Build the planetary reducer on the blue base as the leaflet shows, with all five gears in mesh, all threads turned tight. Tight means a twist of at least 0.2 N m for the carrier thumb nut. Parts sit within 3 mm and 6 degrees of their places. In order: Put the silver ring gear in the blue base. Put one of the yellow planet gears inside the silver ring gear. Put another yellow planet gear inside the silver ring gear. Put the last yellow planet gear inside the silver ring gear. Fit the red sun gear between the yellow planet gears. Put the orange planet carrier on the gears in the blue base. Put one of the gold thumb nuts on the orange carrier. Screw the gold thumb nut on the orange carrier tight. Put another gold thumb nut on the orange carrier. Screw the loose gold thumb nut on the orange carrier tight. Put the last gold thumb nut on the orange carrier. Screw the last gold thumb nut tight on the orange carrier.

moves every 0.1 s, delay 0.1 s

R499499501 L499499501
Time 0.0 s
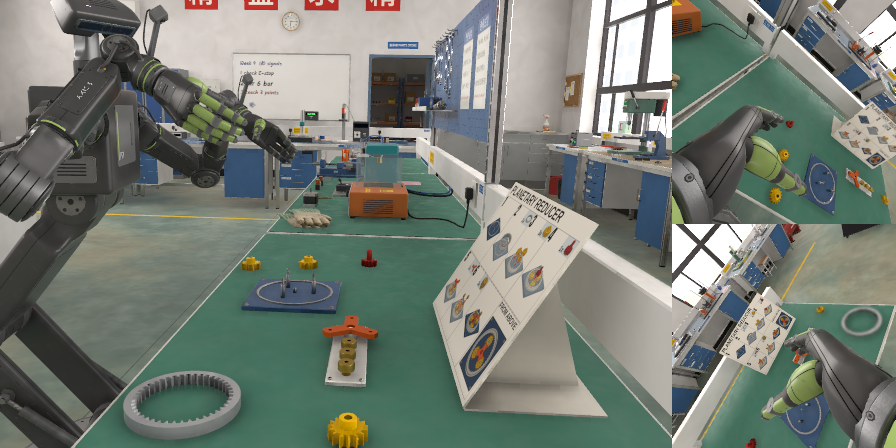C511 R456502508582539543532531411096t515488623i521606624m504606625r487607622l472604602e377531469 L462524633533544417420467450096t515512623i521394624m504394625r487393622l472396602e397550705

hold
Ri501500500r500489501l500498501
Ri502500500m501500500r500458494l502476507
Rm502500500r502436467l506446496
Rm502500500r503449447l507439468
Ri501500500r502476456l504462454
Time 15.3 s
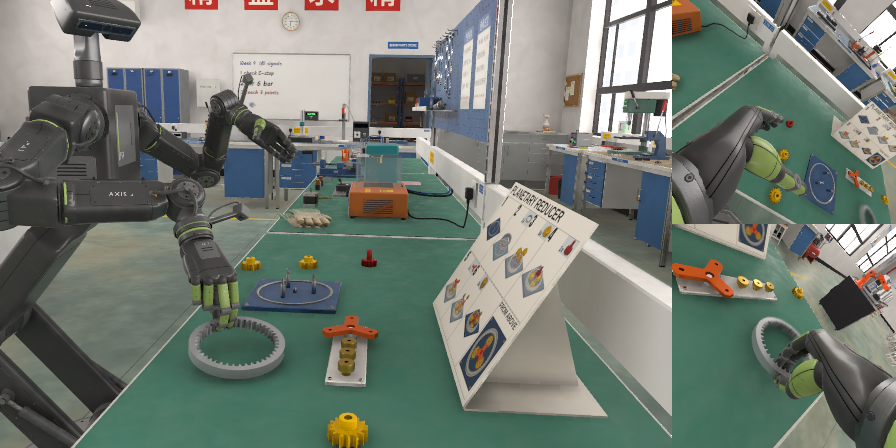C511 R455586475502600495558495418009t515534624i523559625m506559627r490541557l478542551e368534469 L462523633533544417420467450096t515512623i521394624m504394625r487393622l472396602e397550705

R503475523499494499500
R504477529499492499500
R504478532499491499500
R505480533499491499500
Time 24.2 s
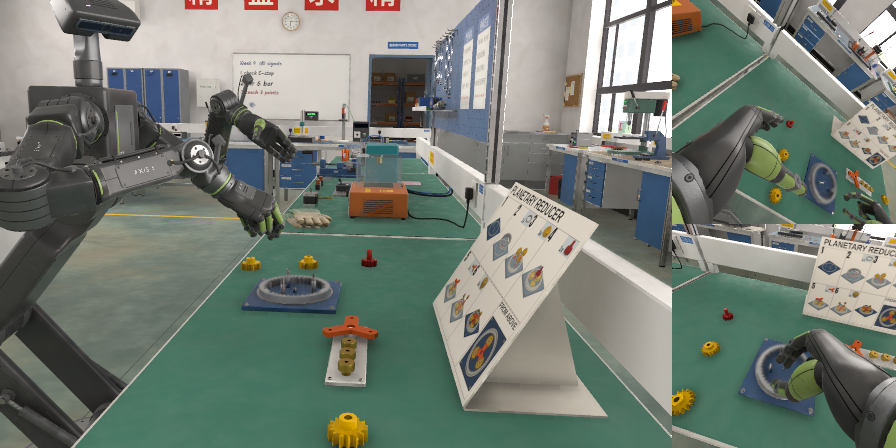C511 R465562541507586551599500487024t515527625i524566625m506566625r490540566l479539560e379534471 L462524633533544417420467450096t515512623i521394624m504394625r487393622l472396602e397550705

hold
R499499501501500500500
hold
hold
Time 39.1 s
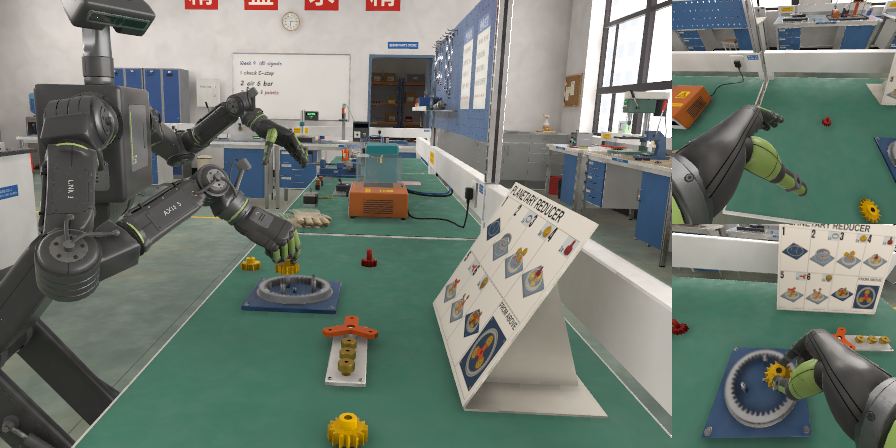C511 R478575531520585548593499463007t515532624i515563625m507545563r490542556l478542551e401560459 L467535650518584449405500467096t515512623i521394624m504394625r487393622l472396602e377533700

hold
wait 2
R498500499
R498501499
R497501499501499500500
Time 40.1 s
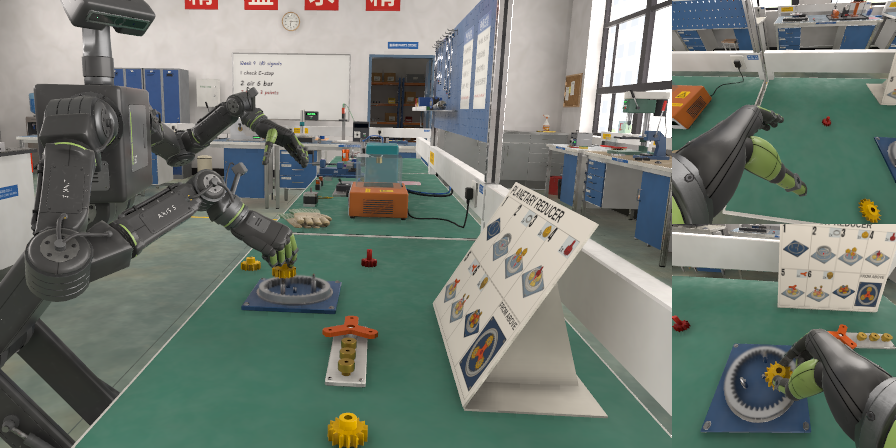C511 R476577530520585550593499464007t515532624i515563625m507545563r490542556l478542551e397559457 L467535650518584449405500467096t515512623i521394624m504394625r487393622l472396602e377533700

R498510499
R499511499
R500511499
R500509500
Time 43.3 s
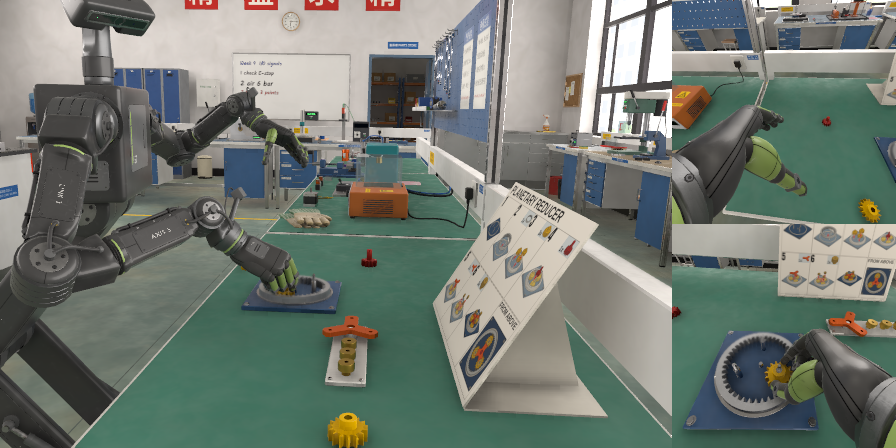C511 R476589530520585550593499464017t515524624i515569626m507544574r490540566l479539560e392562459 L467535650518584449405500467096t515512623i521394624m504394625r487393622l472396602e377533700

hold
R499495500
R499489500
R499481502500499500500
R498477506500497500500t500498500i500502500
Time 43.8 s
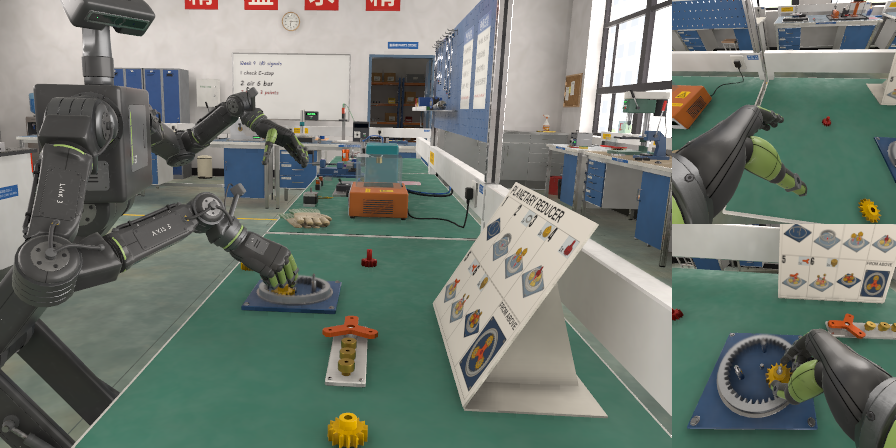C511 R476586530520585550593499464017t515524624i515569626m507543574r490540566l479539560e392562459 L467535650518584449405500467096t515512623i521394624m504394625r487393622l472396602e377533700

R495478516500492500500
R492483527499486501500e521497502
R490488537498482501500e525501507
R488493542498480500500
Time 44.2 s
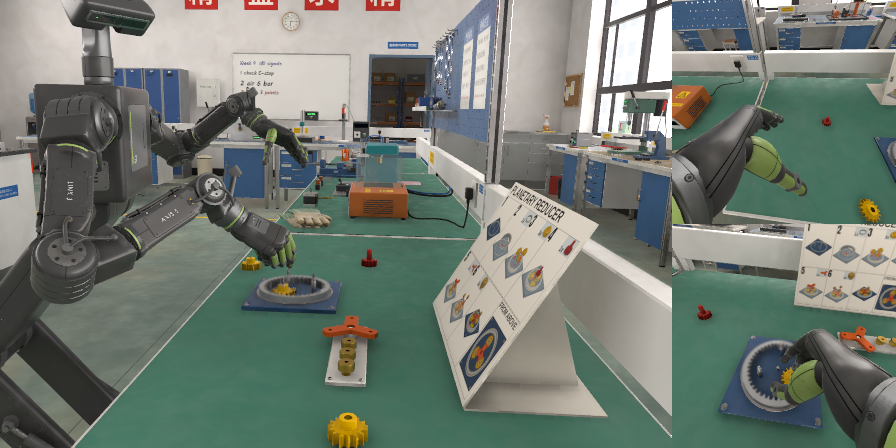C511 R473578539511585551598500479020t515522624i515571626m507543574r490540566l479539560e399560459 L467535650518584449405500467096t515512623i521394624m504394625r487393622l472396602e377533700

R487495544499479500500
R487497544499478500500
R487499544499478500500
R488501544499479500500
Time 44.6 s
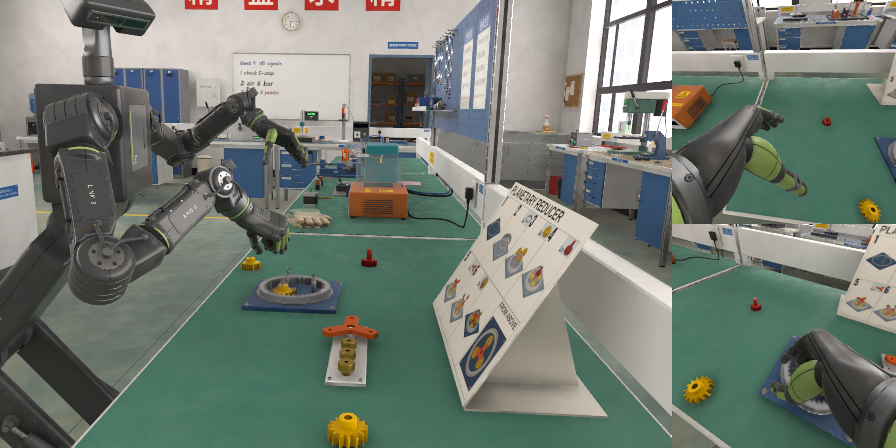C511 R466577559495586550599499511020t515522624i515571626m507543574r490540566l479539560e410563467 L467536650518584449405500467096t515512623i521394624m504394625r487393622l472396602e377533700

R488502544499479500500
R487503543499479500500
R488503539499481499500
R489503535499483499500
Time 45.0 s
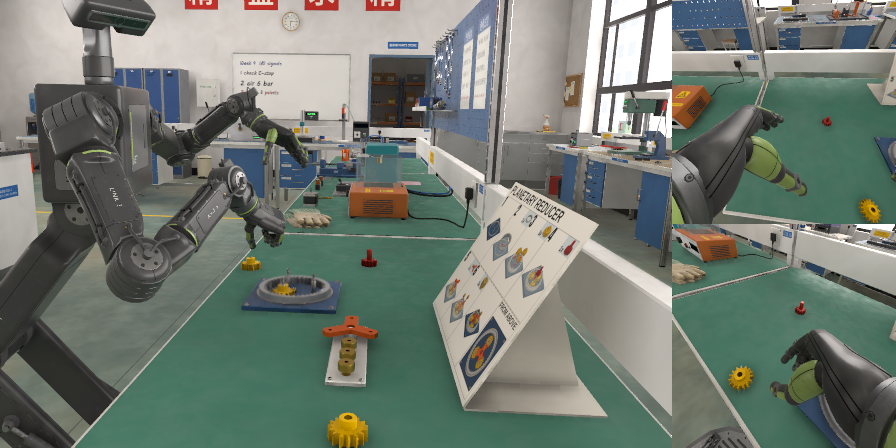C511 R459578580479588543589500545020t515522624i515571626m507543574r490540566l479539560e423567481 L467536650518584449405500467096t515512623i521394624m504394625r487393622l472396602e377533700

R491502527499487499500
R494501519500490500500
R496501510500494500500
R498500503
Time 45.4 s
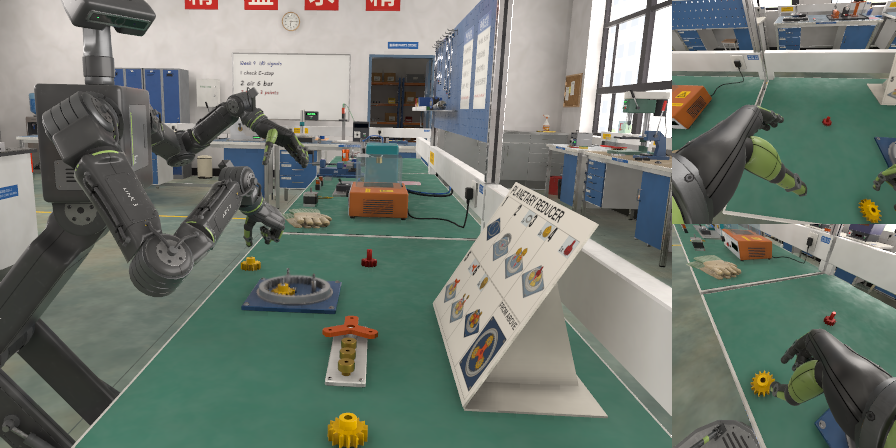C511 R456579589473588538582500558020t515522624i515571626m507543574r490540566l479539560e427567488 L467536650518584448405500467096t515512623i521394624m504394625r487393622l472396602e377533700

R498500500
R499500499
R499501499
hold
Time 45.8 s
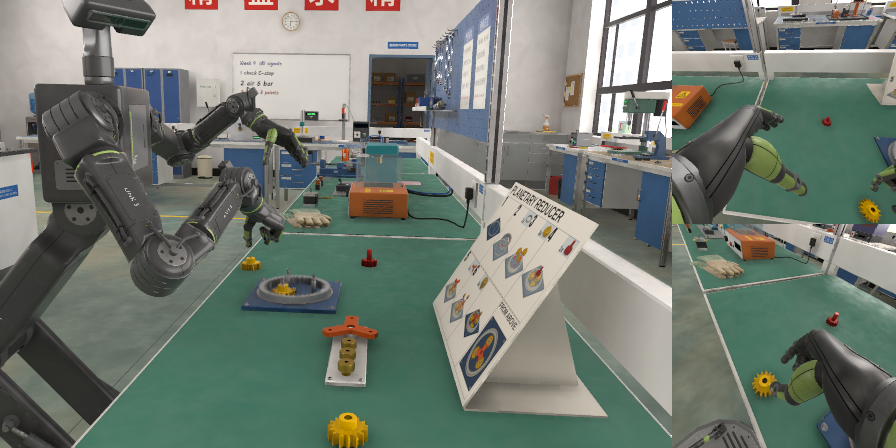C511 R456580589473588538581500558020t515522624i515571626m507543574r490540566l479539560e427567489 L467536650518584448405500467096t515512623i521394624m504394625r487393622l472396602e377533700

hold
R500499499
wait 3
R497503500
R494507501
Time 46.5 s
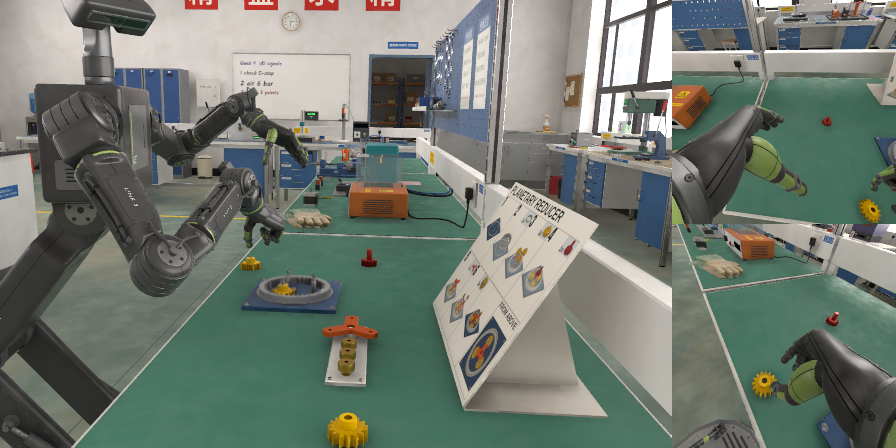C511 R456580589473588538581500558020t515522624i515571626m507543574r490540566l479539560e427568489 L467536650518584448405500467096t515512623i521394624m504394625r487393622l472396602e377533700

R491512503
R489515504
R490516505
R493515505
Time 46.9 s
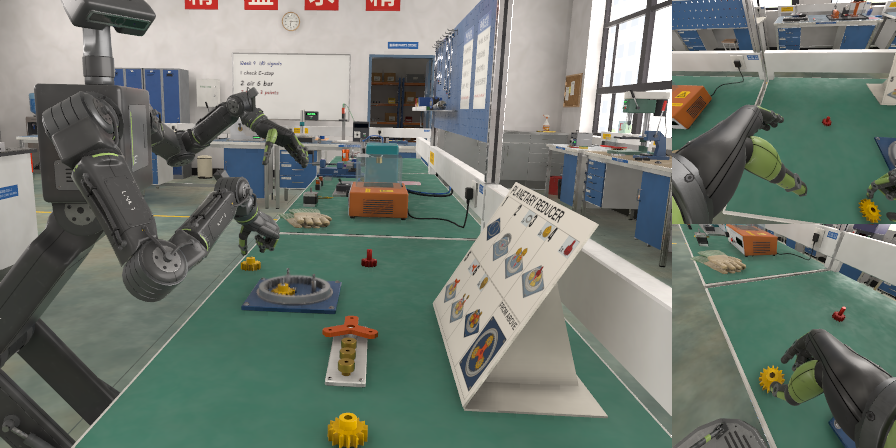C511 R452586591473588538581500558020t515522624i515571626m507543574r490540566l479539560e424570489 L467536650518584448405500467096t515512623i521394624m504394625r487393622l472396602e377533700

R496512504
R497507502
R498502501
R499500500
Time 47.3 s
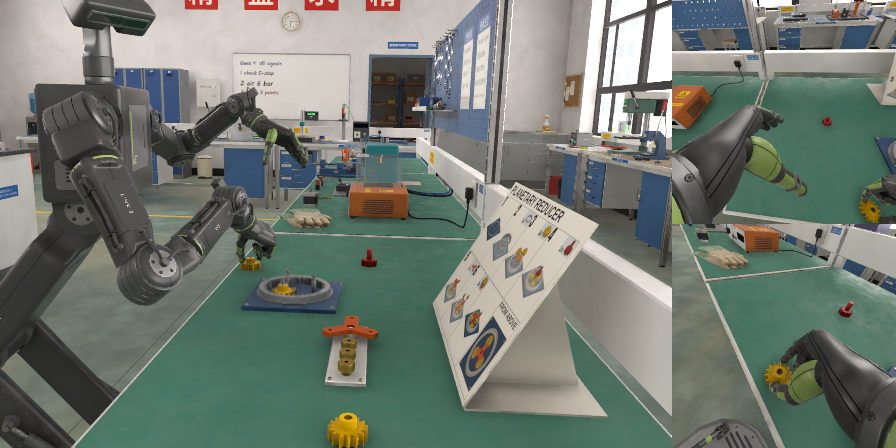C511 R451591593473588538581500558020t515522624i515571626m507543574r490540566l479539560e421572490 L467536650518584448405500467096t515512623i521394624m504394625r487393622l472396602e377533700

hold
Rt500506500i500494500
hold
Ri500494500
Rt500505500i501494500
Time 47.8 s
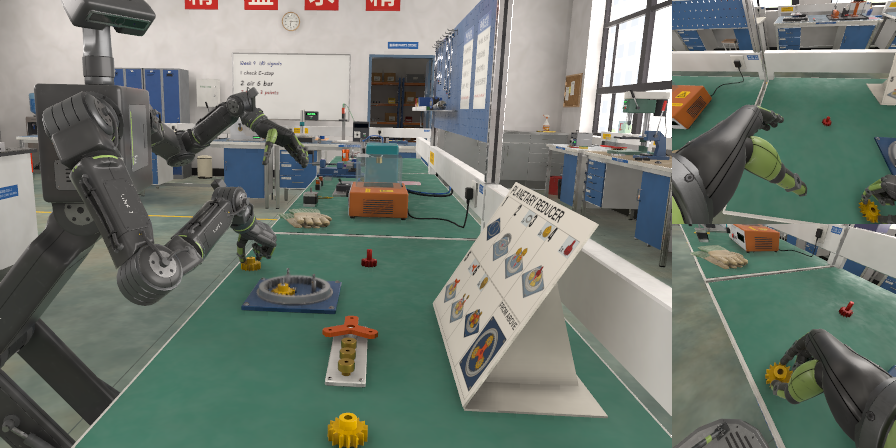C511 R451591593473588538581500558013t515527624i515566626m507543574r490540566l479539560e421572490 L467536650518584448405500467096t515512623i521394624m504394625r487393622l472396602e377533700

Ri501494500
Rt500504500i501494500
Rt500503499i500495499
Rt500510497i501490496m500500498r500500498l500500498
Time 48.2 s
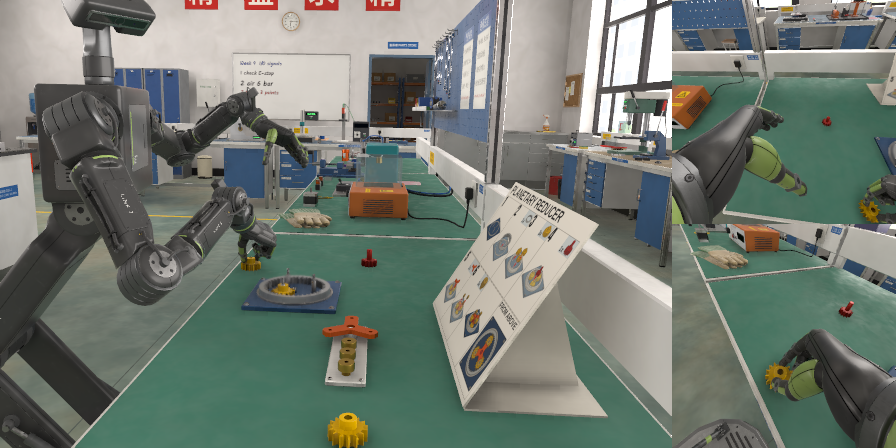C511 R451591593473588538581500558009t515529625i516562626m507543574r490540566l479539560e421572490 L467536650518584448405500467096t515512623i521394624m504394625r487393622l472396602e377533700

Rt501517495i502484494m500500497r500500497
Rt502518494i503484494m500500497l501500497
Rt502518494i503483494m500500497r500500497
Rm500500497r500500497l501501497
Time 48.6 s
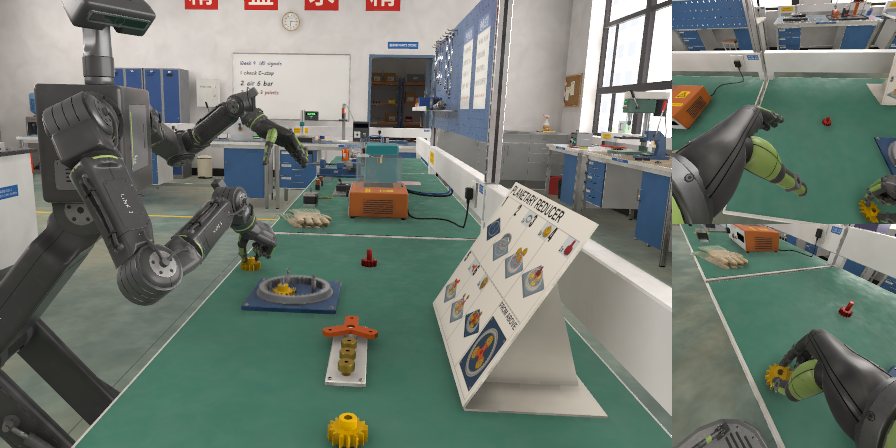C511 R451591593473588538581500558007t515530624i515561625m507544571r490540563l479539557e421572490 L467536650518584448405500467096t515512623i521394624m504394625r487393622l472396602e377533700

Rm500500497
Rm500500497r500500497l500500498
Rm500500497l500500498
R499498499m500500497r500501497l500500498
R499495499
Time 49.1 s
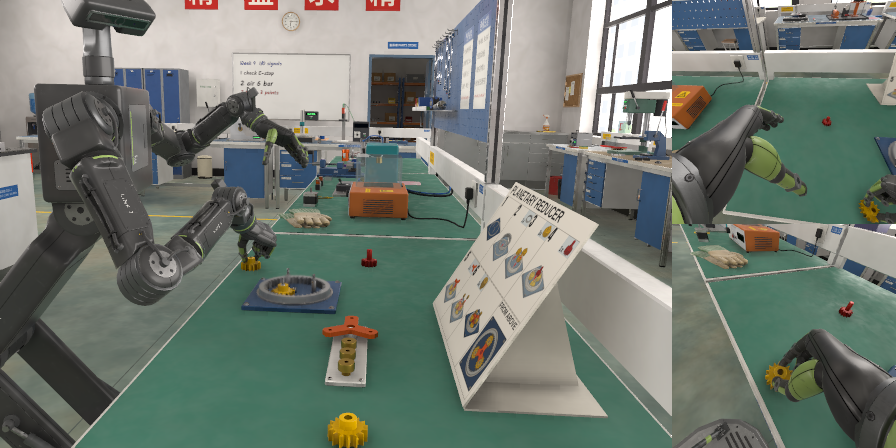C511 R451591593473588538581500558007t515530624i516561625m507544567r491540559l479540554e421572490 L467536650518584448405500467096t515512623i521394624m504394625r487393622l472396602e377533700

R500490498t502517495m500501497l500501498
R502484494r499501499
R505479488500501500500
R512479477500504500500
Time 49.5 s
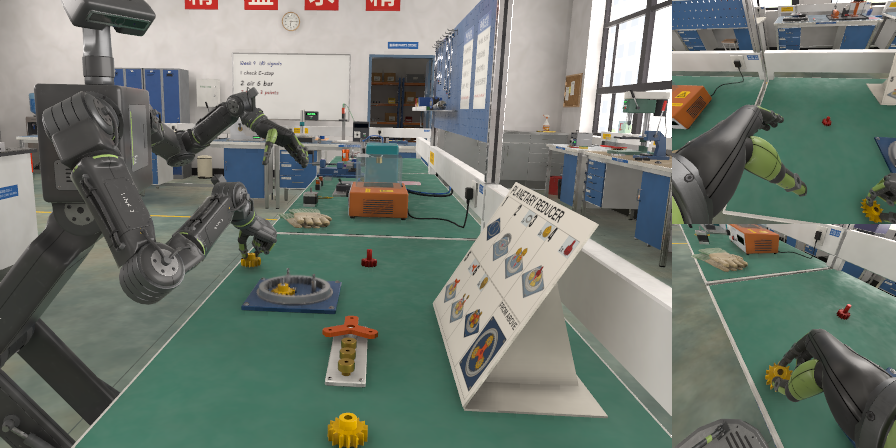C511 R451587592473588538581500558008t515530624i516561625m507545563r490541557l479541552e422571490 L467536650518584448405500467096t515512623i521394624m504394625r487393622l472396602e377533700

R518481467500506500500r500501499l500501499
R520484461500506500500
R522484459500506500500
R523485458500507500500e497480468
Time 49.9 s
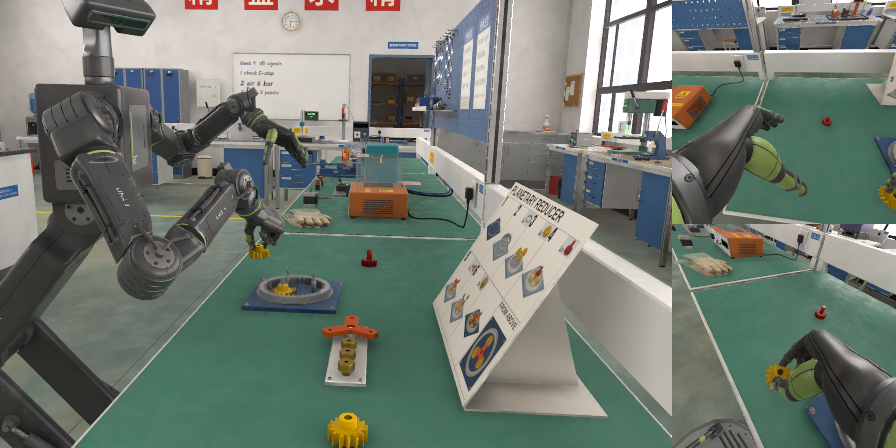C511 R459580580476588540585500552008t515530624i516561625m507545563r490542556l478541551e423566481 L467536650518584448405500467096t515512623i521394624m504394625r487393622l472396602e377533700

R522486459500507500500
R522489460500507500500
R521493461500507501500
R518499466500506501500
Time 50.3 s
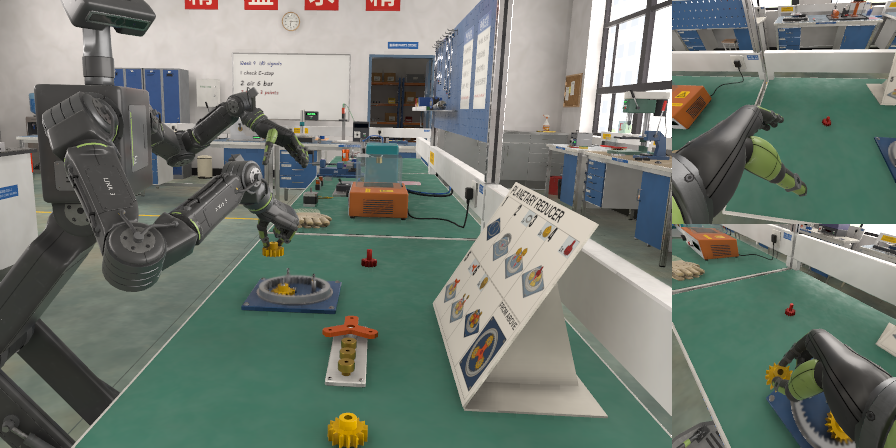C511 R470574562480588542590500543008t515530624i516561625m507545563r490542556l478542551e422558468 L467536650518584448405500467096t515512623i521394624m504394625r487393622l472396602e377533700

R515503472500504500500
R511504479500503499500
R507503486500503500500
R503502492
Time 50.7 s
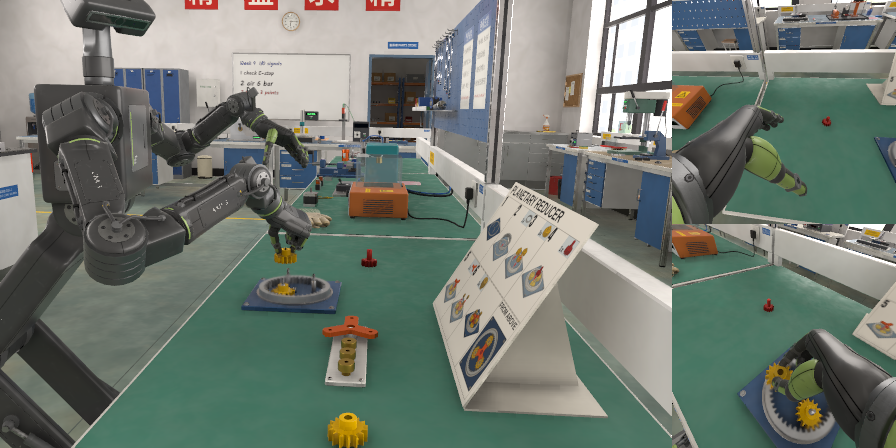C511 R477575550482588544593500536008t515530624i516561625m507545563r490542556l478542551e418553461 L467536650518584448405500467096t515512623i521394624m504394625r487393622l472396602e377533700

R501501497
R500501499
hold
R499500500
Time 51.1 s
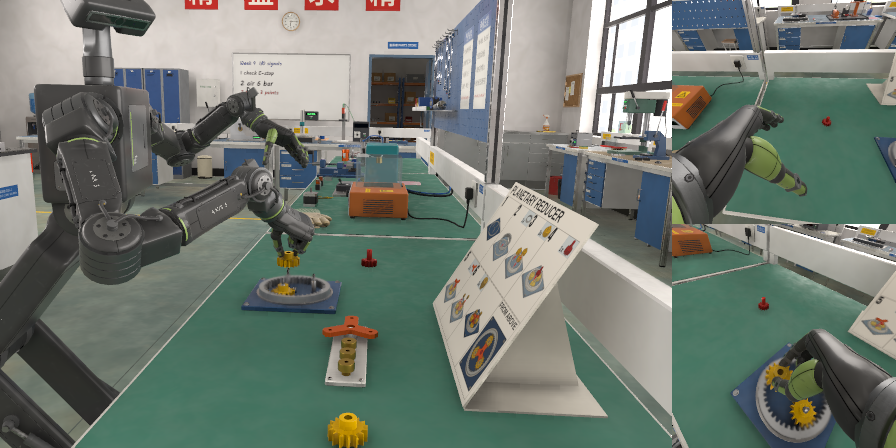C511 R478576548483588544594501535008t515530624i516561625m507545563r490542556l478542551e417553460 L467536650518584449405500467096t515512623i521394624m504394625r487393622l472396602e377533700

R499500500
hold
hold
hold
R498500500500501499500
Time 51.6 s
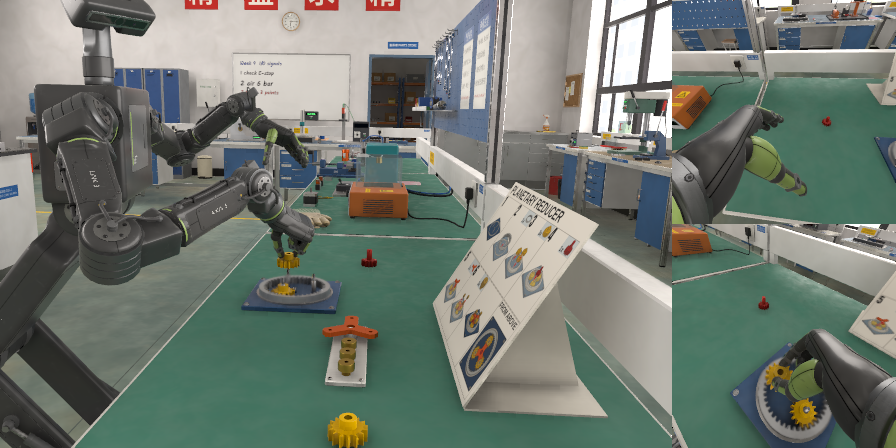C511 R478576548483588544594501535008t515530624i516561625m507545563r490542556l478542551e417553460 L467536650518584449405500467096t515512623i521394624m504394625r487393622l472396602e377533700

R498500500500503499500
R499502500499504500500
R499504500499504500500
R498507500
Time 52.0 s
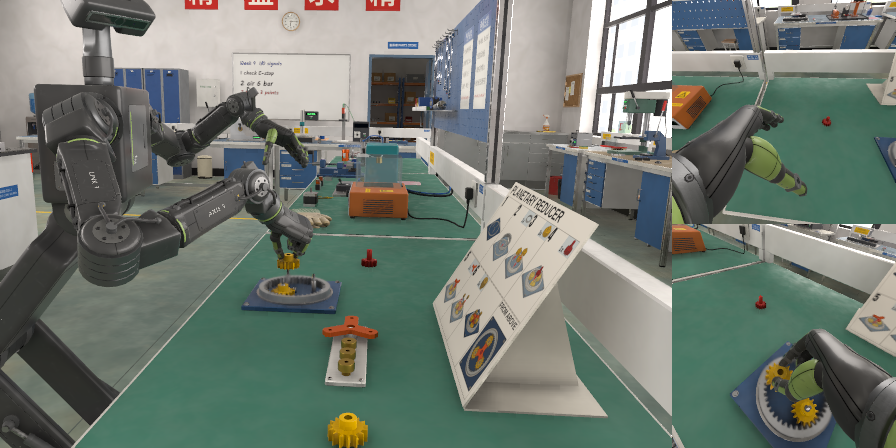C511 R478577549485589544595501531008t515530624i516561625m507545563r490542556l478542551e416554461 L467536650518584449405500467096t515512623i521394624m504394625r487393622l472396602e377533700

R498509499500501500500
R499510499
R500510499
R500509500
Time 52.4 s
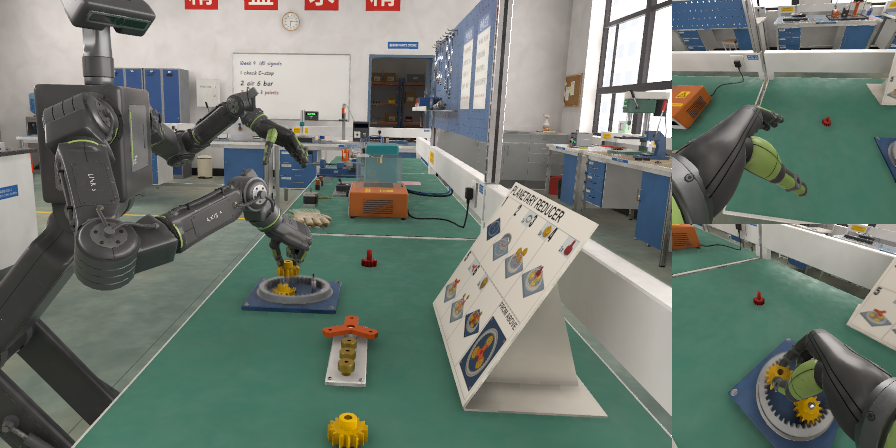C511 R478582549486589544596501529008t515530624i516561625m507545563r490542556l478542551e415555461 L467536650518584449405500467096t515512623i521394624m504394625r487393622l472396602e377533700

R499509500
R499509499
R499508499
R499507500
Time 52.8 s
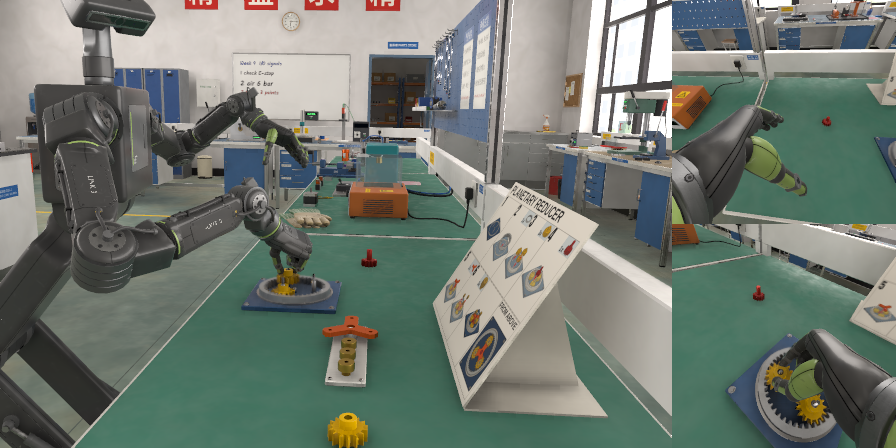C511 R478586548486589544596501529008t515530624i516561625m507545563r490542556l478542551e413557461 L467536650518584449405500467096t515512623i521394624m504394625r487393622l472396602e377533700

R499507500
R499505499
R499503499
hold
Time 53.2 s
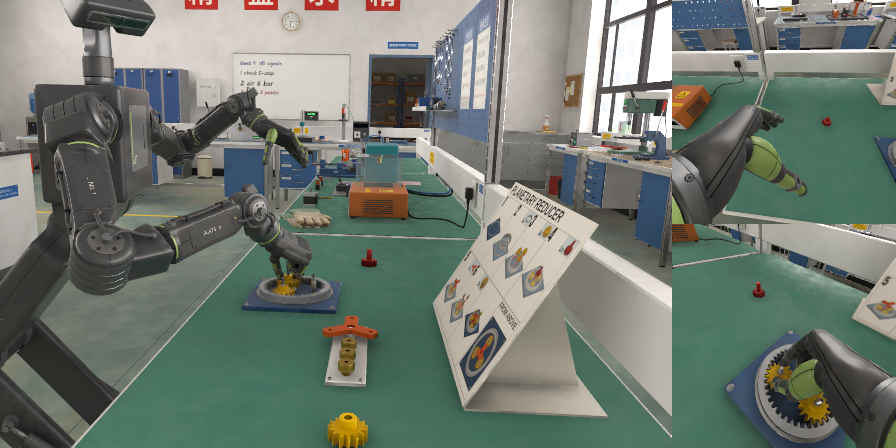C511 R478589549486589544596501529008t516530624i516561625m507545563r490542556l478542551e412558462 L467536650518584449405500467096t515512623i521394624m504394625r487393622l472396602e377533700

hold
Rt501509498i501492498
Rt499500500i500499500
Rt500498500i500502500
Rt500496500i500504500
Rt500494500i500507500m500500502r500499502l500499501
Ri499508500m500497504r500497503l500498505
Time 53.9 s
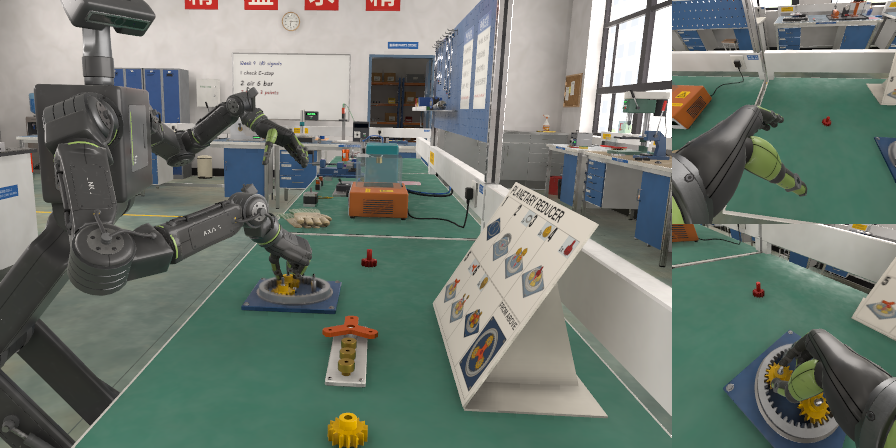C511 R478589548486589544596501529013t516526624i516564625m507545563r490542556l478541551e412558462 L467536650518584449405500467096t515512623i521394624m504394625r487393622l472396602e377533700

R500500500t500498500i499508500m499500506r500499506l500499504
Ri500502500m499500506r500499504l501498504
Rt500501500i500499500m500500506r500500503l501499504
Rm500500502r500500502l501499504
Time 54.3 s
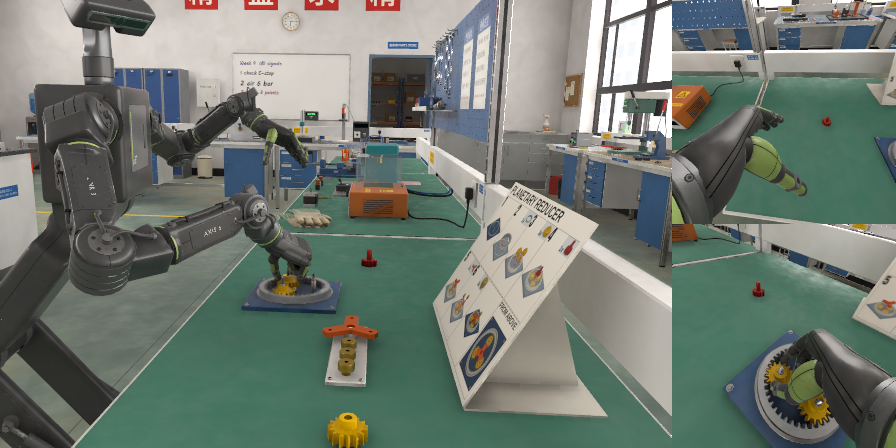C511 R478589549486589544596501529019t515524624i515571625m506544570r490540562l479539556e412558462 L467536650518584449405500467096t515512623i521394624m504394625r487393622l472396602e377533700

Rm500500502r500500502
Rm500500502r500500502
Rm500500502r500500502l500500501
R499497499m500500502r500500502
R499492499
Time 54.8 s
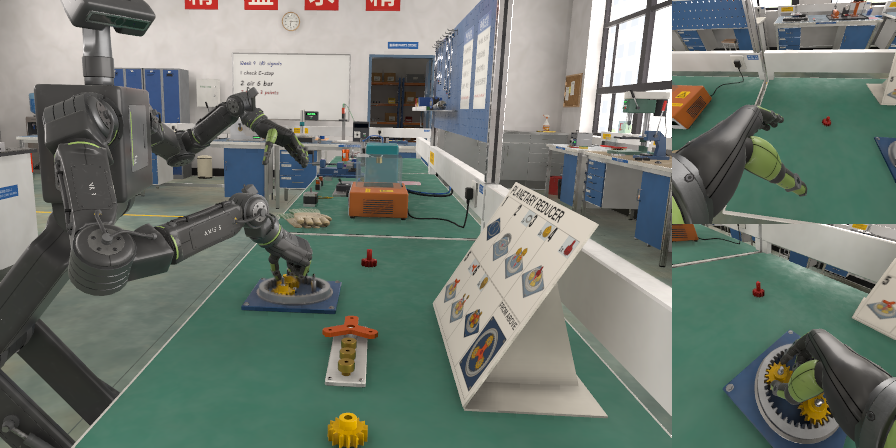C511 R478589549486589544596501529017t516524624i515570625m506543573r490540565l479539559e412558462 L467536650518584449405500467096t515512623i521394624m504394625r487393622l472396602e377533700

R499485498
R499479496500501500500
R501477487500504500500t500498500i500502500
R503479474501509500500
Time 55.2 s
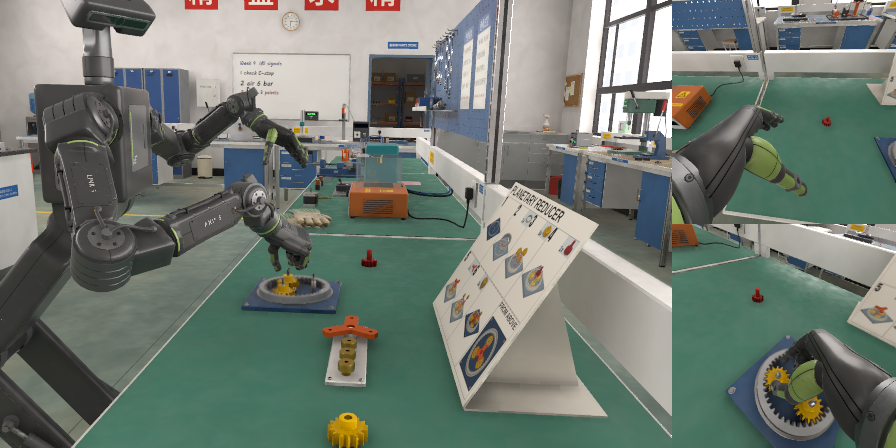C511 R478582547487589544596501528017t516524624i515570625m506543574r490540566l479539559e413556461 L467536650518584448405500467096t515512623i521394624m504394625r487393622l472396602e377533700

R503483463501512500500i500501500
R504487454501514500500
R505491450502516500500
R505493450502516500500
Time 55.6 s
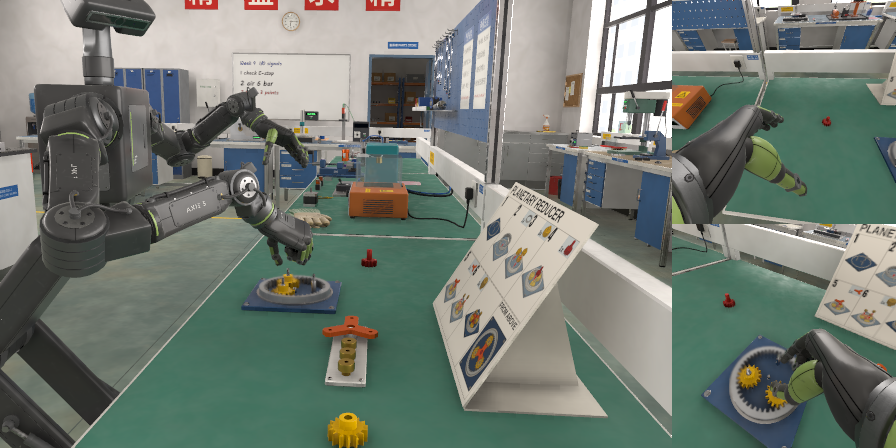C511 R481576528497588548600500506020t515522624i515571625m506543574r490540566l479539559e404544449 L467535650518584448405500467096t515512623i521394624m504394625r487393622l472396602e377533700

R505494451502516500500
R505495451501516500500
R504496457501514500500
R503496467501511500500e489466489
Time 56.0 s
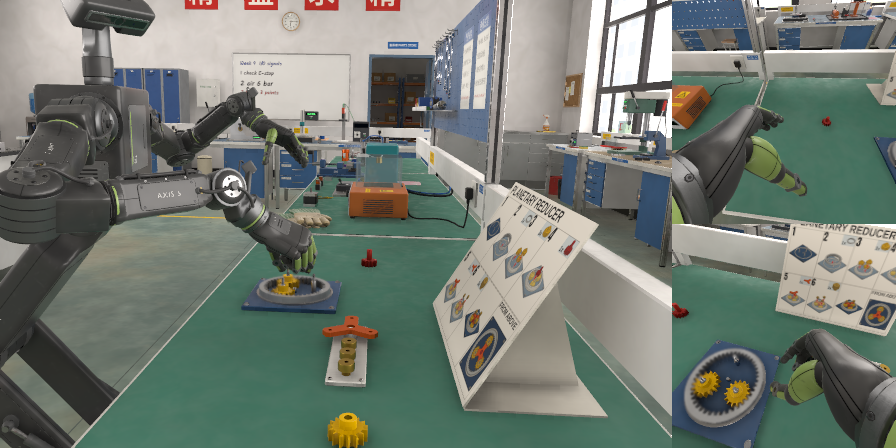C511 R485574507508587549598501482020t515522624i515571625m506543574r490540566l479539559e395529441 L467535650518584448405500467096t515512623i521394624m504394625r487393622l472396602e377533700

R503497474501509500500e494465491
R503498475500508499500e497467494
R504498473500509499500e489492497
R504497466501512500500e481522502
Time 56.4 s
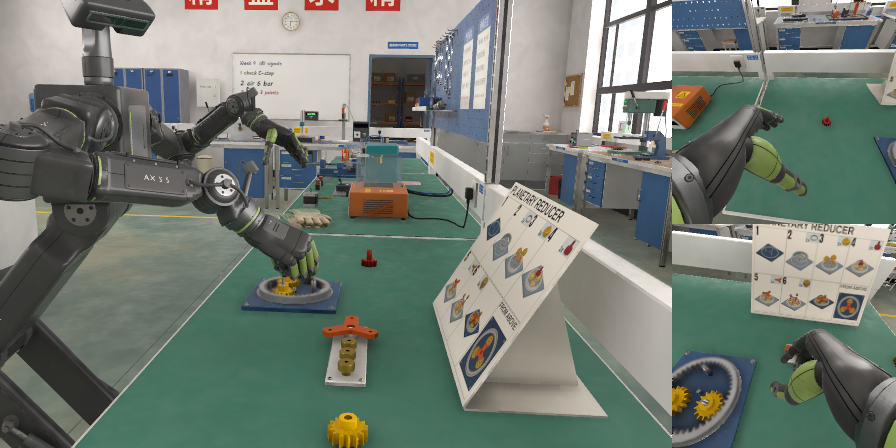C511 R487573495516586549595500469020t515522624i515571625m506543574r490540566l479539559e392519438 L467535650518584448405500467096t515512623i521394624m504394625r487393622l472396602e377533700

R504499457502514500500e476531504
R504499453501515499500e480525505
R505499451501516499500e484517504
R506500451501517499500
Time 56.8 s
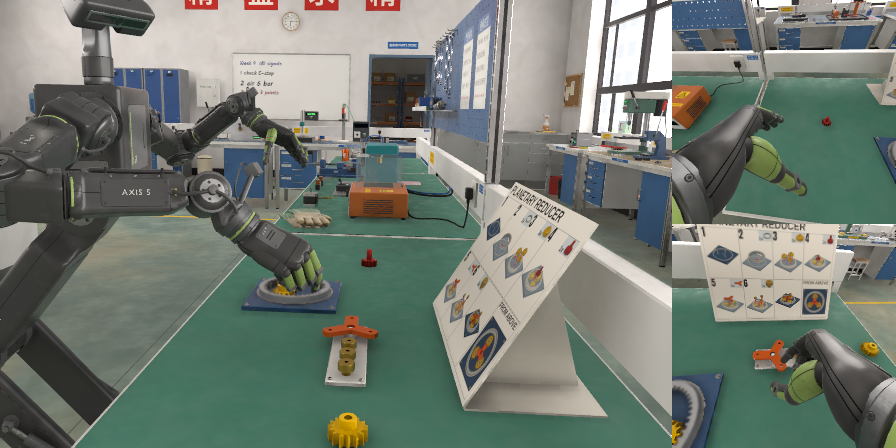C511 R489572478525585547588500452020t515522624i515571625m506543574r490540566l479539559e385528439 L467535650518584449405500467096t515512623i521394624m504394625r487393622l472396602e377533700

R506502452501517499500
R506502452500517499500
R506503452500516499500e499505502
R506504452501516499500e501503501
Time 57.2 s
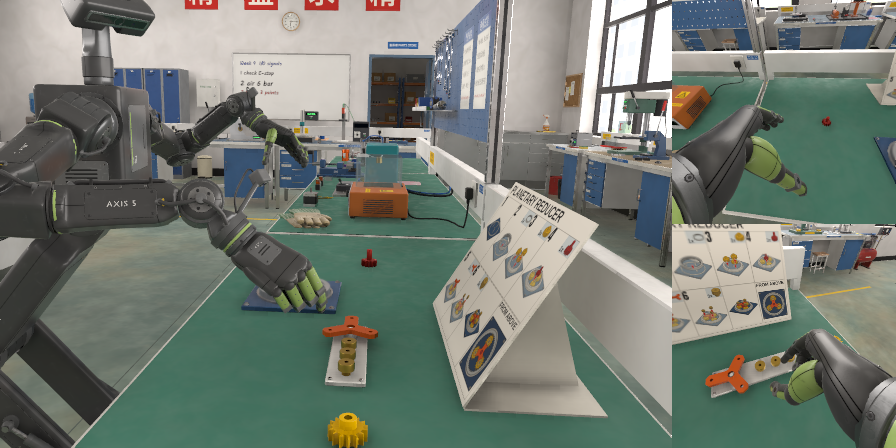C511 R493573457537584540573500431020t515522624i515571625m506543574r490540566l479539559e381533441 L467535650518584449405500467096t515512623i521394624m504394625r487393622l472396602e377533700

R506504452501517498500e504503501
R506505453500517498500
R506506454500516499500
R505506457500515499500
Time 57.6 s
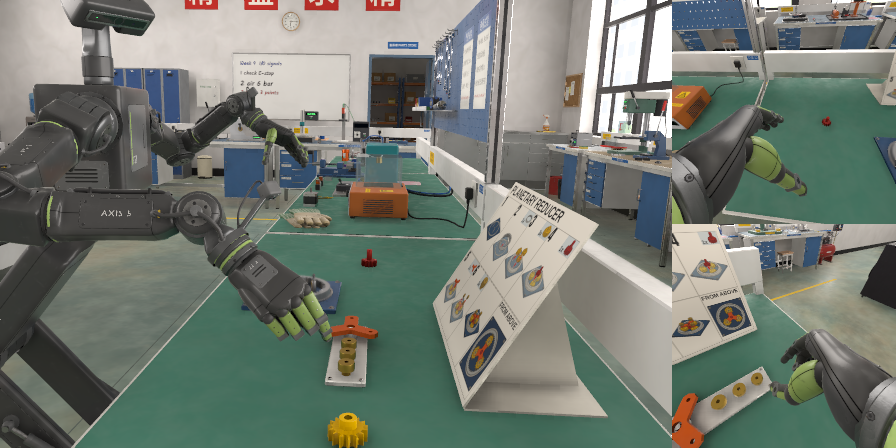C511 R496576435548582531554500416020t515522624i515571625m506543574r490540566l479539559e383534441 L467535650518584449405500467096t515512623i521394624m504394625r487393622l472396602e377533700

R505505460500513499500e511500500
R504505465500512499500e511499500
R504504470500511499500
R503503474500510499500
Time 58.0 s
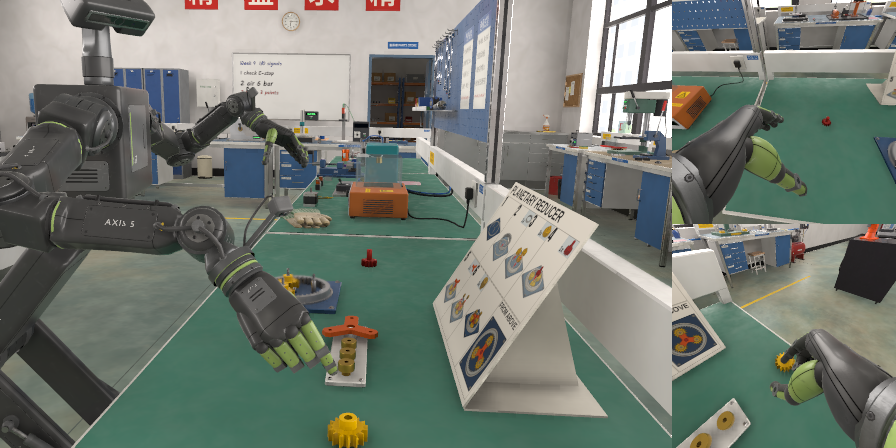C511 R499579418554581522537501407020t515522624i515571625m506543574r490540566l479539559e388535441 L467535649518584449405500467096t515512623i521394624m504394625r487393622l472396602e377533700

R502502477500508499500
R502501480500507499500
R502501485500506499500
R501501491
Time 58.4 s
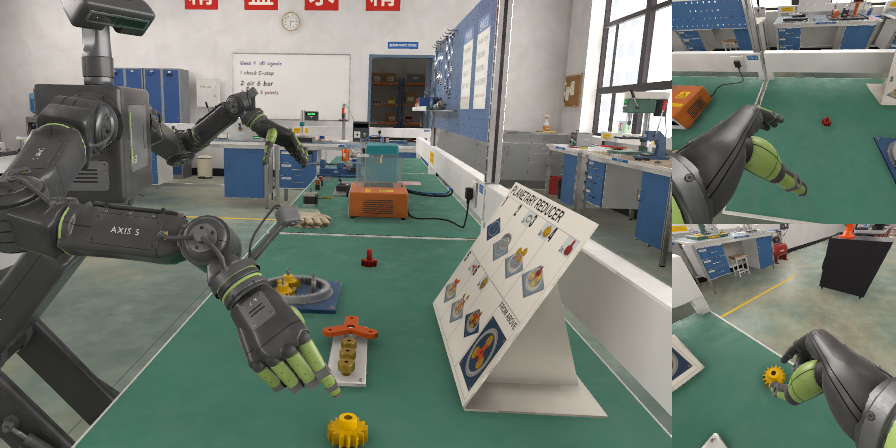C511 R501580407557580515525501403020t515522624i515571625m506543574r490540566l479539559e393537443 L467535649518584449405500467096t515512623i521394624m504394625r487393622l472396602e377533700

R500501496499501500500
R499500500499501500500
R499500501
hold
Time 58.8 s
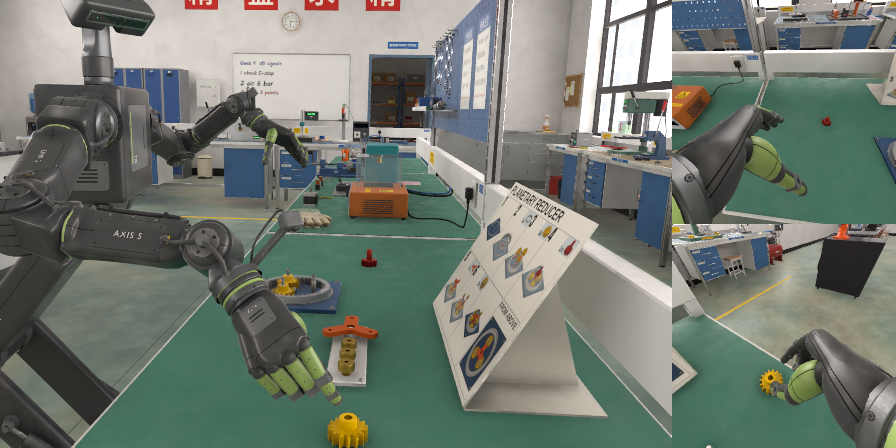C511 R501581406558581514523500403020t515522624i515571625m506543574r490540566l479539559e393538443 L467535649518584449405500467096t515512623i521394624m504394625r487393622l472396602e377533700

hold
R500499501
hold
hold
R499499500
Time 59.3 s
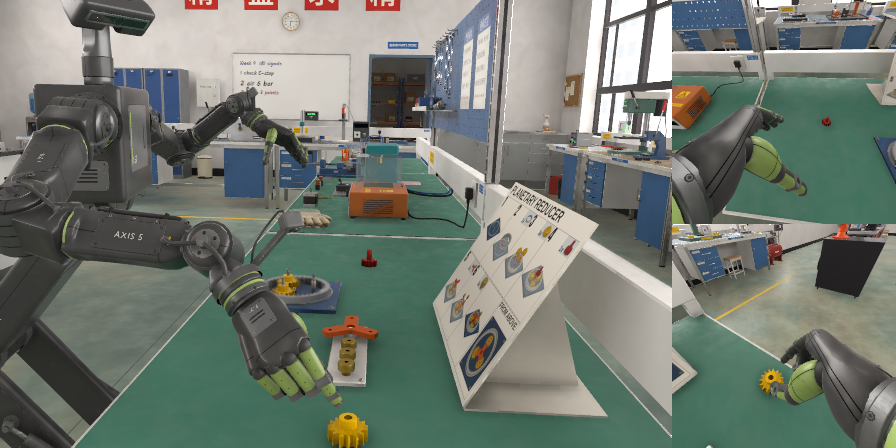C511 R501582406558581514523500403020t515522624i515571625m506543574r490540566l479539559e394538443 L467535649518584449405500467096t515512623i521394624m504394625r487393622l472396602e377533700

hold
R499500501
R501503501
R502507501
R504512501
R507515502
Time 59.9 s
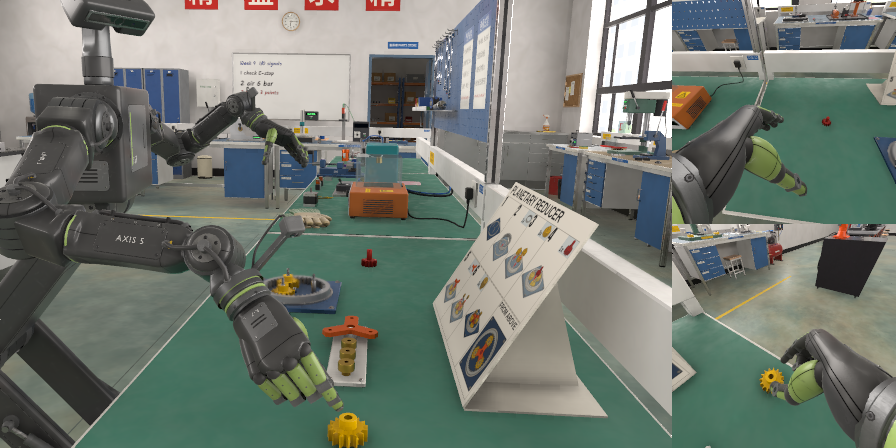C511 R502584406557581514523500403020t515522624i515571625m506543574r490540566l479539559e395540445 L467535650518584449405500467096t515512623i521394624m504394625r487393622l472396602e377533700

R508516502
R508512502
R506508502
R504505502500500500500
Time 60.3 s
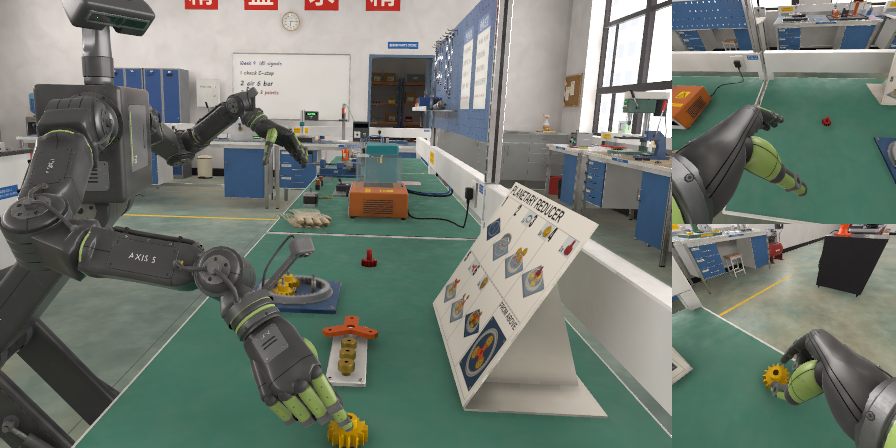C511 R505590407557581514523500403020t515522624i515571625m506543574r490540566l479539559e399544447 L467535649518584449405500467096t515512623i521394624m504394625r487393622l472396602e377533700

hold
hold
Rt500503500i500497500
Rt500506500i500495500
Ri500495500
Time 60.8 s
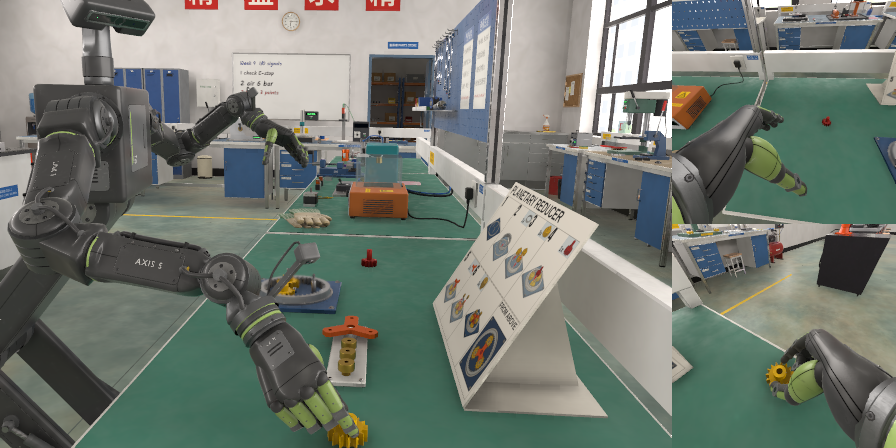C511 R506592407557581514523500403019t515523624i515571626m506543574r490540566l479539559e400545448 L467535650518584449405500467096t515512623i521394624m504394625r487393622l472396602e377533700

Rt500505500i500495500
Rt500504500i500495500
Rt500504500i500495500
Rt500504500i500499500
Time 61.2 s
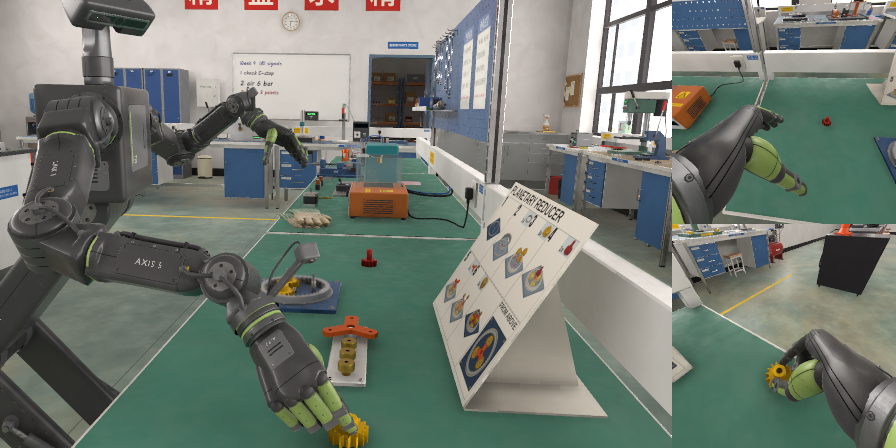C511 R506592407557581514523500403010t516529625i516565626m506543574r490540566l479539559e400545448 L467535650518584449405500467096t515512623i521394624m504394625r487393622l472396602e377533700

Rt500504498i500495498
Rt500509497i501489497m500500497r500501498l500501498
Rt501510497i502487496r500500497l501500497
Rt500507498i501493498m500500497l501500497
Rm500500497r500500497l501501497
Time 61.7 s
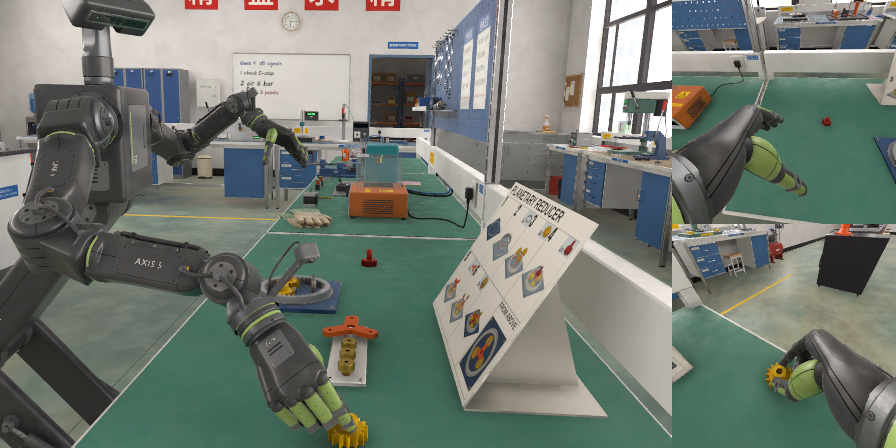C511 R506592407557581514523500403008t515529624i516562625m506543571r490540563l479539557e400545448 L467535650518584449405500467096t515512623i521394624m504394625r487393622l472396602e377533700

Rt501508498m500500497r500500497l500500498
Rm500500497l500500498
Rm500500497r500500497l500500498
hold
Rm500500497l500501498
Rr499501498
R499498501
